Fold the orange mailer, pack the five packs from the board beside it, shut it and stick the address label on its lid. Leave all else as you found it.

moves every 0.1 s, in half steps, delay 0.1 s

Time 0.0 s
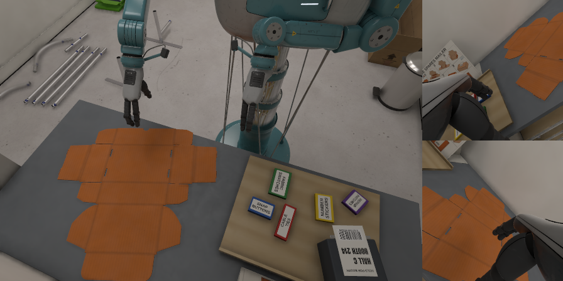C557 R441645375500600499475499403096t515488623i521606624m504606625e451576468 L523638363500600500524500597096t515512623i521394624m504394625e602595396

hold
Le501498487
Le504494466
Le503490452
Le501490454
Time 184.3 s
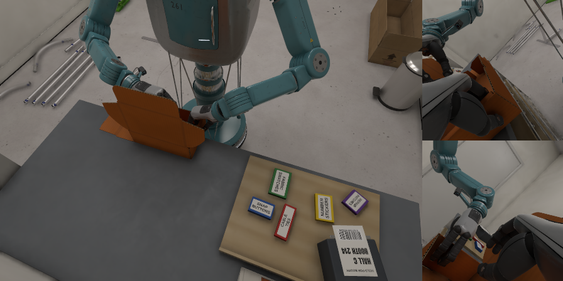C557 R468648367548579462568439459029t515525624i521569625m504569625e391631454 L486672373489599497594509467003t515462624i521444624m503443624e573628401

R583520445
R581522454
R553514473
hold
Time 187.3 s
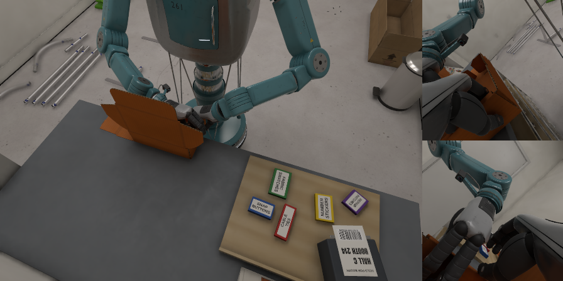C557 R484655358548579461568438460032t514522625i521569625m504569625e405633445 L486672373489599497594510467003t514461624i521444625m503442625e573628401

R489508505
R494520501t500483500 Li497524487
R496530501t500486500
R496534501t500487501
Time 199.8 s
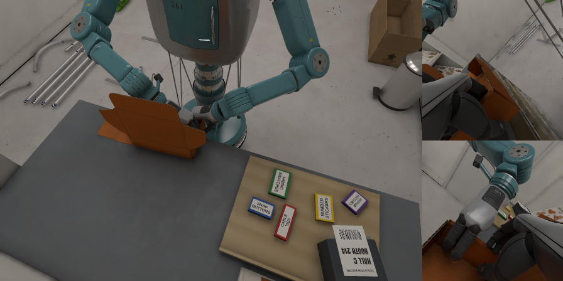C557 R476660361513599495589486456030t515524625i521571626m504567624e401611426 L486672373489599497594509467020t515471624i521436625m504436625e573628401

R500504500i500486497m499521506
R502492500
R502484500i500499500m499512502e500480492
R504474499i500508502m500497499
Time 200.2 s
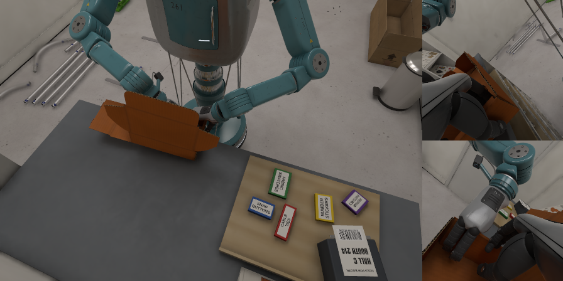C557 R476658362510599497589489455033t515524625i521558623m503587630e401610425 L486672373489599497594510467020t515471624i521436625m504436625e573629401

R500482500i500510502m501486496
Rm501484496
Ri500504501m501488497
hold
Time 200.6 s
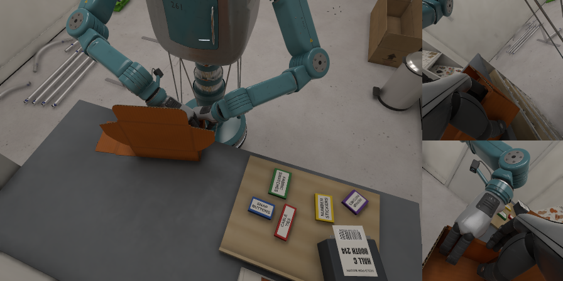C557 R476655361510599497589490455032t515524625i521568625m504573626e401607424 L486672373489599497594510467020t515471624i521436625m504436625e573628401

R495498505t500498499i500503500m500501499 Lt500498500i500502500m500502500
R475484531498504499500t500492500i500508500m500508500 Lt500495500i500504500m500504500
R448472558493510496500t500487500i500513500m500513500 Li500504500m500504500
R427474571488518493500t500483500i500517500m500516500 Lt500496500i500504500m500504500
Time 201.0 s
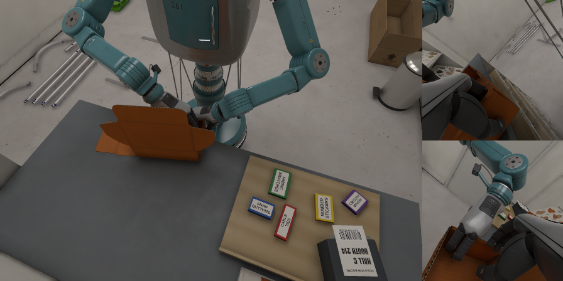C557 R473653366510599495588489454040t515519625i521574626m504575626e397607426 L486672373489599497594510467014t515468624i521439625m504439625e573628401

R419484571485524489500 Lt500502500i500504500m500504500
R416490570485526489500 Li500504500m500504500
R414490568483526488500 Li501500500m500505500
R416492568483526488500m500501500 Li500499500m500505500
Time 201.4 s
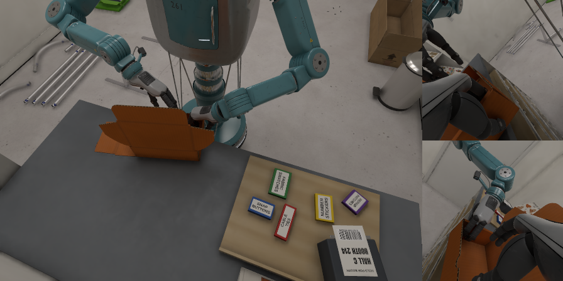C557 R456649380516597481577476441068t515505624i521589626m504588625e376610446 L486672373489599497594510467011t515469624i521443625m504444625e573628401

R417494565483528488500 Lm500505500
R424502560483528488500 L502500500500502500500t501493499i499505499m500501499
R431508554481530488500 L502500500500504500500t502481494i499513495m500504497
R436512550480530486500 L502502500500506500500t503471488i499519492m501507495
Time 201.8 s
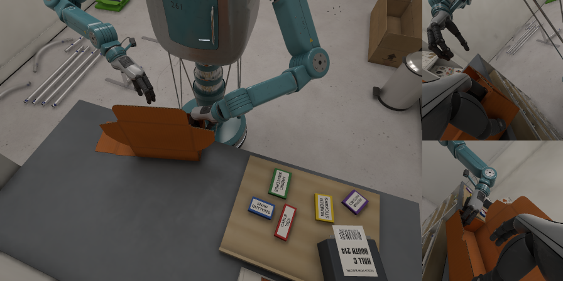C557 R439647393520592465561460431070t515504624i521589625m504589625e364610474 L486672373489599497594510467007t515467624i521444625m504447625e573628401

R438514548480530486500 L502500500500506500500t503471487i499519491m501509495
R444514542481526490500 L502500500500506500500i499520491m501510495
R454514538484524492500 Li498519491
R459518537486522491500 L502500500500504500500
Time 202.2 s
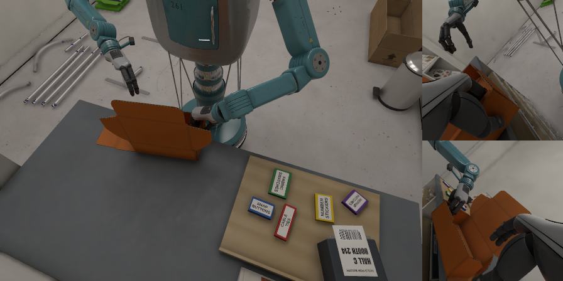C557 R426649402519584449543446428070t515504624i521589625m504589625e364611499 L487672373488599497592510463003t516465623i520445625m505447624e573628400

R465528541486520491500 L502500500500504500500
R470538544487520491500 L502500500500504498500
R472550552488522493500 L500500500500504498500
R474564562486522491500 L500500500
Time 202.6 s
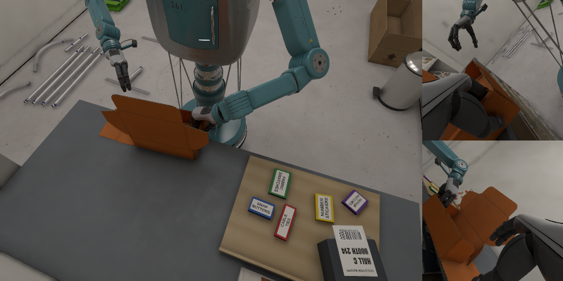C557 R419655411517577438528436428070t515504624i521589625m504589625e375616520 L487672373489599498591509460003t516465624i523446625m505447625e573628400

R474576572486524491500
R475582576486524491500
R481570564488522493500
R492538535493512496500
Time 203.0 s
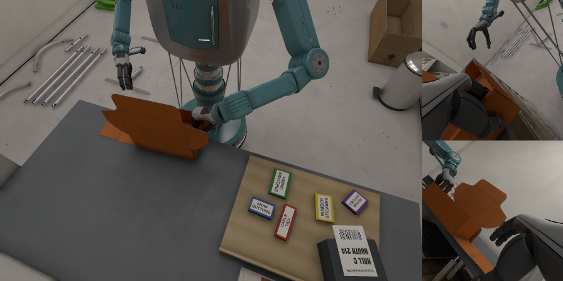C557 R413670426510569428511427432070t515504624i521589625m504589625e404623539 L487672373489599498591509460003t516465624i523446625m505447625e572628400

hold
hold
hold
hold
hold
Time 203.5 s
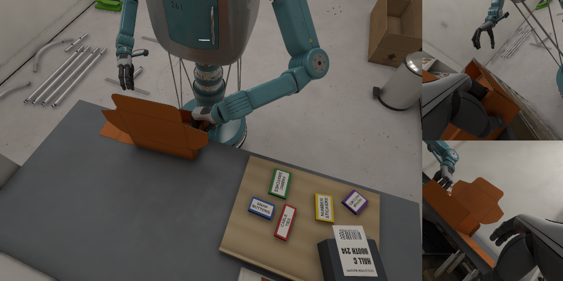C557 R413673428509567426509426434070t515504624i521589625m504589625e412625541 L487672373489599498591509460003t516465624i523446625m505447625e572628400

L500500502
hold
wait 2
L500500500500504500500t504467484i496521489m500512493
L500498500500506500500t505464482i496523488m500513493
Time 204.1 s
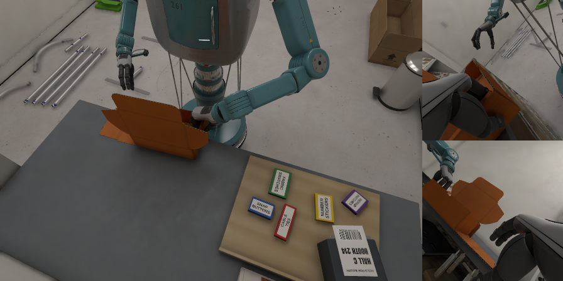C557 R413673428509567426509426434070t515504624i521589625m504589625e411625541 L487672373489599498591509460003t516465624i523446625m505447625e572628400

L500498500500508500500t505464480i496524487
L500500500500508500500t504463480
L500500500500508500500m496513492
L500500500500508500500
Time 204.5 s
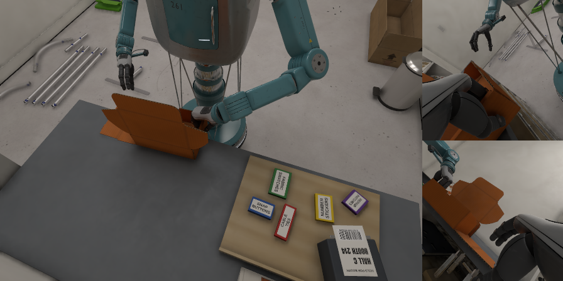C557 R413673428509567426509426434070t515504624i521589625m504589625e411625541 L487672373489599498589509455003t517465623i522446625m509448624e572627399

hold
hold
hold
L510500498
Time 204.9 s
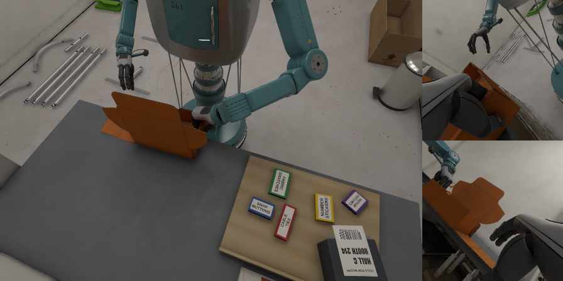C557 R413673428509567426509426434070t515504624i521589625m504589625e411625541 L487672373489599498587509452003t517465623i522446625m507448624e571627398

L520500497
L524500496
L524500496
L524500496
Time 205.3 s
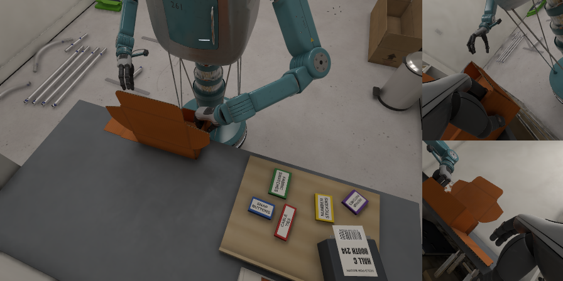C557 R413673428509567426509426434070t515504624i521589625m504589625e411625541 L490672373489599498587509452003t517465623i522446625m507448624e573626399

L522500497
hold
L504500499
hold
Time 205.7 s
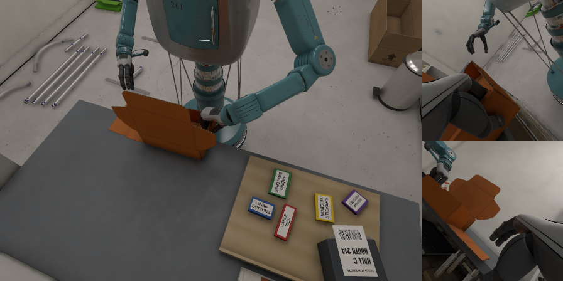C557 R413673428509567426509426434070t515504624i521589625m504589625e411625541 L494672372489599498587509452003t517465623i522446625m507448624e576625400

hold
Lt502480492i498512494m498507496
Lt501500500i500501500m500501500
Lt500501500i500499500m501499500
Lt500501500i501499500m501499500
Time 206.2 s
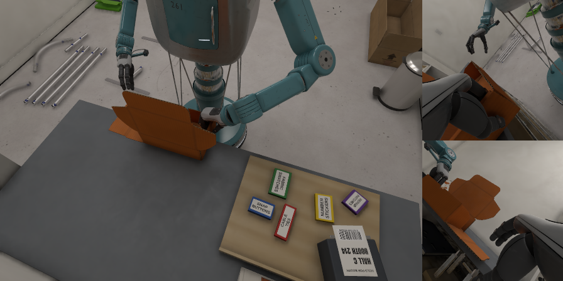C557 R413673428509567426509426434070t515504624i521589625m504589625e411625541 L494672372489599498587509452006t516466624i521445625m506447625e576625400

Lt500501499i500498499m501498499
Lt500502500i500498500m500497500
Lt500507500i500490500m500489500
Lt499513501i500484501m499484501
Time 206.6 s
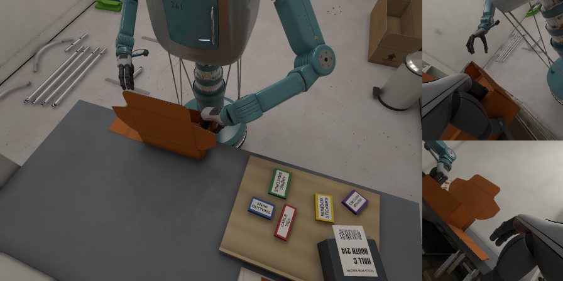C557 R413673428509567426509426434070t515504624i521589625m504589625e411625541 L494672372489599498587509452011t516469624i522442625m507444625e576625400

Lt499516501i500482501m498483501
Lt499517500i500482500m498481500
Lt500517500i500483500m498481500
Lt500511500
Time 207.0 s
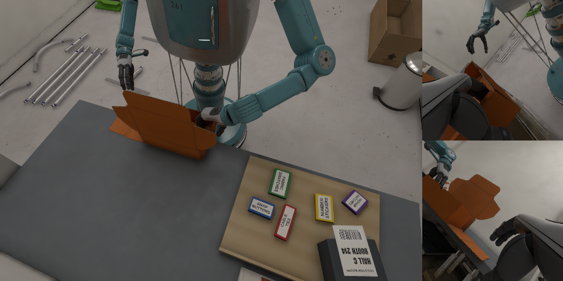C557 R413673428509567426509426434070t515504624i521589625m504589625e411625541 L494672372489599498587509452051t515487624i522420625m505421625e576625400

hold
hold
hold
hold
L500482500
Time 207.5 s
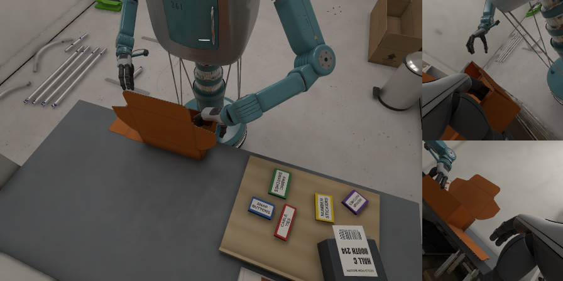C557 R413673428509567426509426434070t515504624i521589625m504589625e411625541 L494672372489599498587509452069t515496625i522411625m504411625e576625400

L500448500
R509512496498500499500 L498424499
R530534487491498498500e536534477 L493418498498498500500
R536552479487498499500e547548464 L476436494496494499500
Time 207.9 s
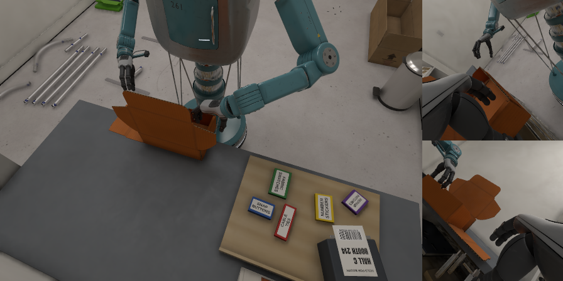C557 R414675427509566425508425435070t515504624i521589625m504589625e412625540 L494661372489599498587509452069t515496625i522411625m504411625e577622398

R528564479487498499500e538548454 L447464486491486498500
R513570485489498498500e527544448 L425484481489482497500
R497574488489498498500 L419492481487480497500
R488568482489500498500 L430510482487482497500
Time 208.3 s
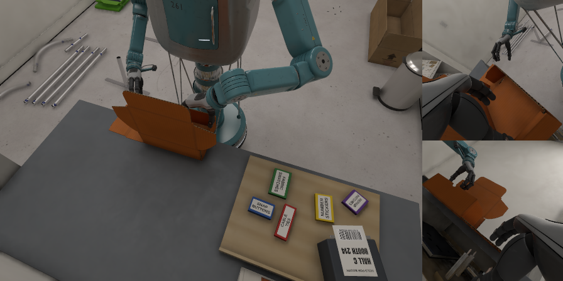C557 R419688423511558419508419442070t515504624i521589625m504589625e421636531 L482653368491599490592504461069t515496625i522411625m504411625e571622393

R483558471491500498500 L450538488491486498500
R479540456496500499500 L471562493494492499500
R475516440498500500500 L489576498
R479502447 L498576500
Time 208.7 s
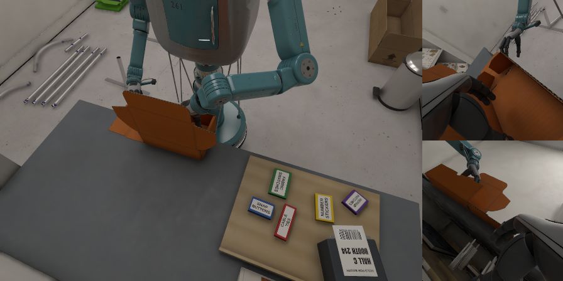C557 R416699415512553416508415448070t515504624i521589625m504589625e421644516 L473663366494599484595500469069t515496625i522411625m504411625e561626392

R490498474 L500568500
L500556500
L502548501
L502534500
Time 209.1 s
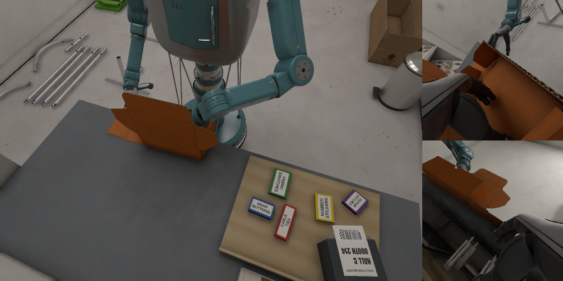C557 R414698410512553416508415448070t515504624i521589625m504589625e418645511 L473676366494598484595501469069t515496625i522411625m504411625e561630396

L502522500i499498500
hold
L504522499
Li500497500
Li500496500
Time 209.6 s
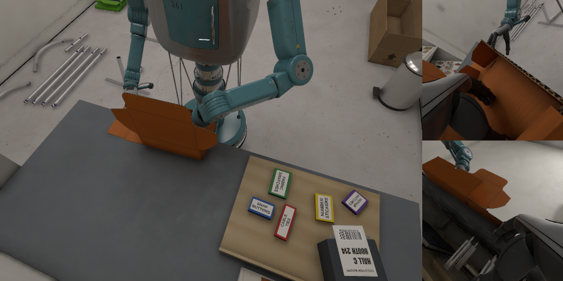C557 R414698411512553416508415448070t515504624i521589625m504589625e418645511 L473677366493598483595502469069t515496624i521413625m504411625e560630397

hold
R497502497 Li500495500
Lt501498500
hold
Li500494500
hold
R498498499
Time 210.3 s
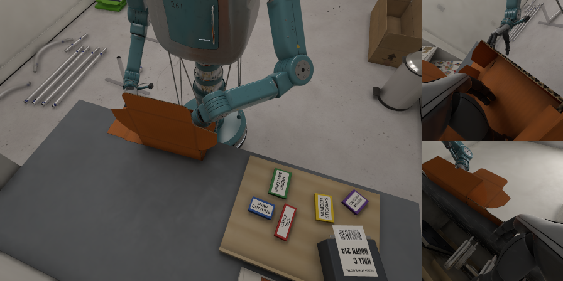C557 R414698410512553416508415448070t515504624i521589625m504589625e418645511 L473677366493598483595502469069t515496624i521412625m504411625e560630397

R491480498500496500500
R483460496502492500500 Li499494500
R485448497504490501500
R491444498508492500500
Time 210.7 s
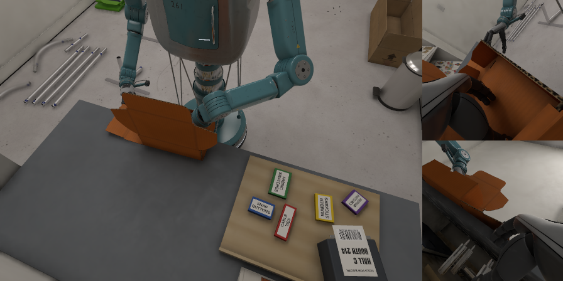C557 R411693410515554417510416447069t515504624i521589625m504589625e415644513 L473677366493598483595502469069t515496624i521411625m504411625e561630397

R498442499513492501500m500501500 Li500495500
R499442496513488503500 Li501495500
R502444491513482503500 Lt501499501
R503446487515478504500
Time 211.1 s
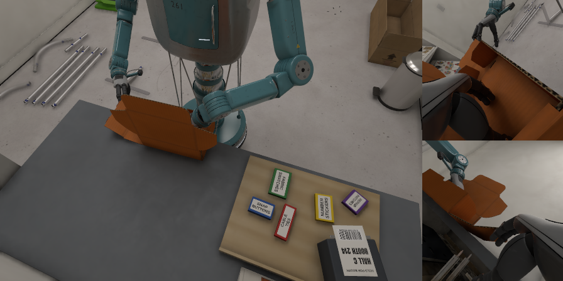C557 R411679410521562425517422440069t515504624i521588626m504589625e401635522 L473677366493598483595502469070t515496624i520410626m504411625e560630397

R504448485514474505500 Lt501499501
R504450485514470505500
R508452482514468505500i500503500 Lt500496500i501499500m500501500
R511454479514468507500 Lt500490500i500504500m500503500
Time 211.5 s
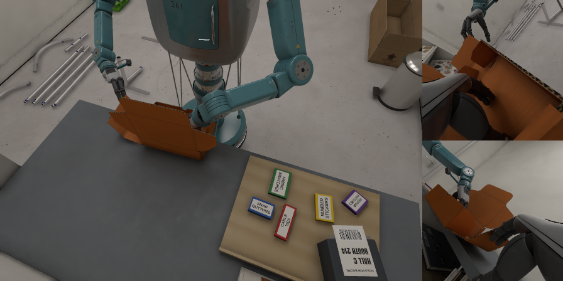C557 R413670408531570436531428437069t515504624i521587626m504589625e384627518 L473677366493598483595501469070t515495625i521410626m504411625e560630397

R517454475514468509500i501503499 Lt501483499i500509500m500506499
R521454474514468509500i501504499 Lt501481499i500511500
R524458473513468509500 Lt501486500i500509500m500502500
R528460471513468509500 Lt502494500i500507500m500498500
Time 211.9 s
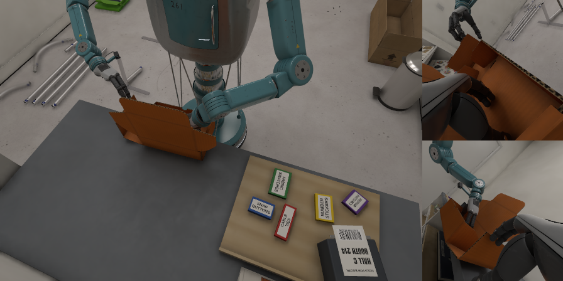C557 R417661404540578452550438440070t515504624i521588625m504589625e366612504 L473677366493598483595501469060t514489624i520411625m505416625e560630397

R532462470511466510500i501503500e473468424 Lt502498500i500505500
R535466467511466510500i500499500e484480426 Lt502501500i501503500m500497500
R537474466509466510500 Lt502502500i501502500
R533480467507466511500 Lt502502500i501501500m500498500
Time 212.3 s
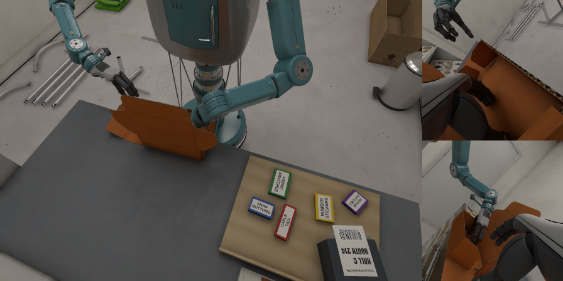C557 R424654399543585468568447450071t515504624i522591625m504589625e360605488 L472677366493598483595501469062t514490624i520412625m504414625e560631397

R526488473506466509500 Lt501503500
R524492473506466507500 Li500500501
R537494473504472509500 Lt501504501m500499501
R545496473504480509500
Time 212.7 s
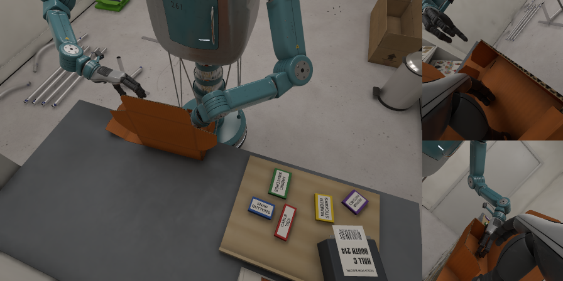C557 R430651394543589483582454467070t515504624i521590625m504589625e361605473 L472677366493598483595502469063t514490624i520412625m504412625e560631397

R531498482503488505500
hold
R501500498 Lt502505500i501499500
hold
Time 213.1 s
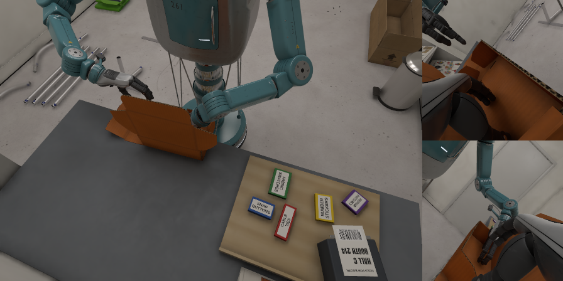C557 R435651391541590487586457473070t515504624i521590625m504589625e364606464 L472677366493598483595501469063t514490625i520413626m504411626e560631397

R498502500500502500500
R488510517497514495500
R476518535494526491500
R468522545493532487500 Lt501505500
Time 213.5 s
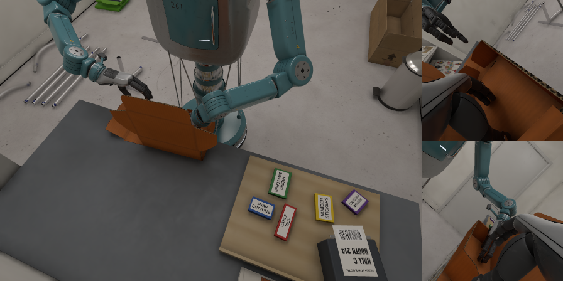C557 R434652394542589483583455468070t515504624i521590625m504589625e363606467 L472677366493598483595501469063t514490624i521412626m504411626e560631397

R470522544493532487500
R470524544493532487500
R472524544493532487500
R473526542493532489500
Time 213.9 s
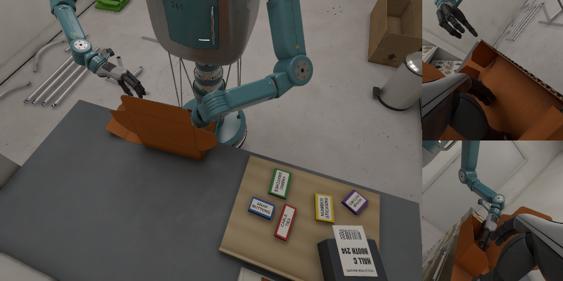C557 R427656403544584468569445452070t515504624i521590625m504589625e360606486 L472677366493598483595502469063t514490624i521412626m504411626e560631397

R478528536491532490500
R485534532490532492500
R489538530488532493500
R491538529486532493500
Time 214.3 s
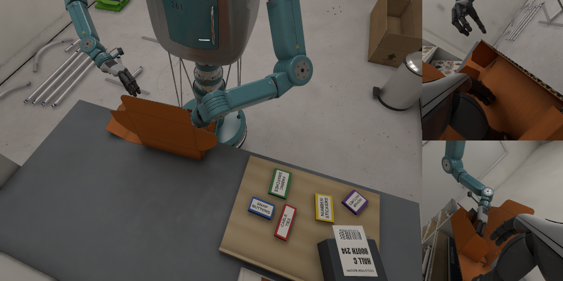C557 R423662410541578452551437442070t515504624i521590625m504589625e364610504 L472677366493598483595502469063t514490624i521412626m504411626e560631397

R491540529488532493500
R490540527488532495500
R490540527488532495500
R490538527488532493500
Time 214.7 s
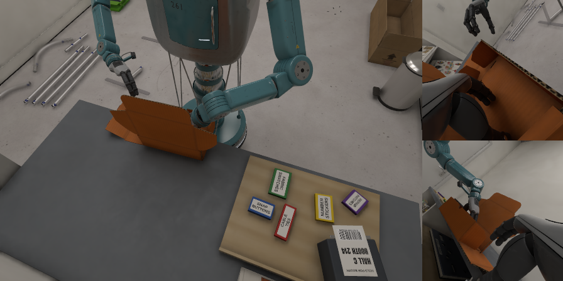C557 R420669416531570436534429438070t515504624i521590625m504589625e381622521 L472677366493598483595502469063t514490624i521412626m504411626e560631397

R490540525486532493500
R490554519484530494500
R491568513484526494500
R489582498485518496500
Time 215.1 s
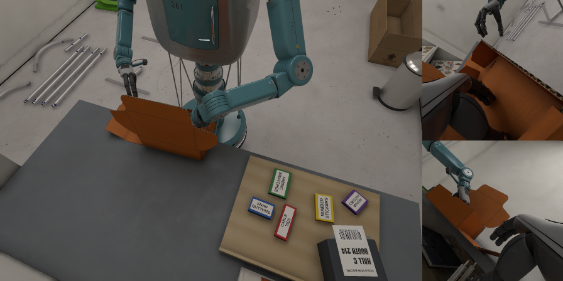C557 R418679421519561423516421441070t515504624i521590625m504589625e405631531 L472677366493598483595502469063t514490624i521412626m504411626e560631397

R485584481485510497500
R482562451491504498500
R477528431498500499500
R479490446504498499500
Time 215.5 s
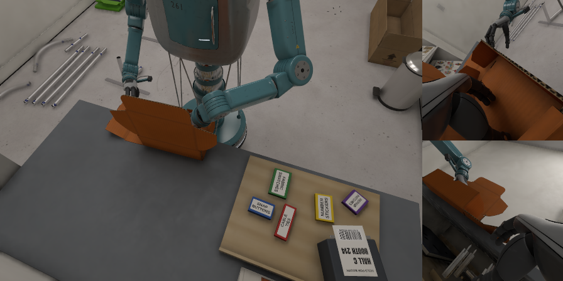C557 R414693412516552416510415449070t515504624i521590625m504589625e414643515 L472677366493598483595502469063t514490624i521412626m504411626e560631397

R485464473509496502500
R489454480511494503500
R489452470513492503500
R489446470513486503500m498510501
